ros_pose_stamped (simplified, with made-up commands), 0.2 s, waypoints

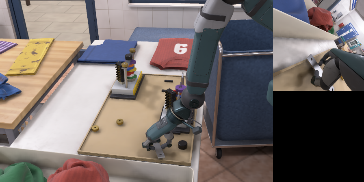R 471 -236 20, -5 -17 -98, 96 -30 0, 10, tips 18 29 106, 18 64 107, 6 45 63. Base. Camera 932 547 805, -38 -77 -52, -88 48 -5
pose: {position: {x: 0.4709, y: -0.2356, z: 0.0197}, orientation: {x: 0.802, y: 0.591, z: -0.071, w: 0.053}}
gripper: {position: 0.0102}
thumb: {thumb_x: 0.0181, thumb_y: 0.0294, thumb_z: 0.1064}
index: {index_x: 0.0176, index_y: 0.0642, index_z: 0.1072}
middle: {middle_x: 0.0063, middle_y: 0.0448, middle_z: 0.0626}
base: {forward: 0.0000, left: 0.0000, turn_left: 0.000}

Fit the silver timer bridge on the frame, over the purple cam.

pose: {position: {x: 0.4717, y: -0.2349, z: 0.0146}, orientation: {x: 0.802, y: 0.591, z: -0.070, w: 0.052}}
gripper: {position: 0.0000}
thumb: {thumb_x: 0.0179, thumb_y: 0.0323, thumb_z: 0.1044}
index: {index_x: 0.0188, index_y: 0.0599, index_z: 0.1053}
middle: {middle_x: 0.0063, middle_y: 0.0443, middle_z: 0.0632}
base: {forward: 0.0001, left: 0.0000, turn_left: 0.000}
